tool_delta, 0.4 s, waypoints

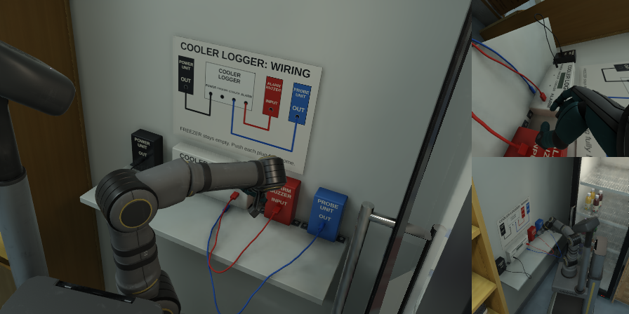R 95 634 879, 38 84 39, -72 0 70, 14, tips 14 21 91, 14 58 92, 6 36 62. Base. Camera 746, 4 51 86, 100 -7 0

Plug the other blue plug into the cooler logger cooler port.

R540615518519485526499t501500500i500500500m500501499
